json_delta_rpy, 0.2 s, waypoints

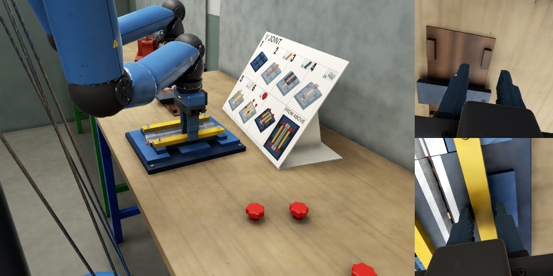R 381 -35 906, 0 0 -100, -17 -99 0, 30. L 491 215 961, 0 0 -100, -99 17 0, 37. Base. Camera -58 -713 1303, 53 72 -45, 81 -59 1

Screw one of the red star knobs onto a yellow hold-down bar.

{"right": {"position": {"x": -0.4, "y": -7.0, "z": 16.7}, "rotation": {"roll": -0.3, "pitch": 0.1, "yaw": -0.6}, "grip": 0.55}, "left": {"position": {"x": 0.0, "y": -0.1, "z": 0.1}}, "base": {"forward": -0.1, "left": 0.0, "turn_left": 0.0}}
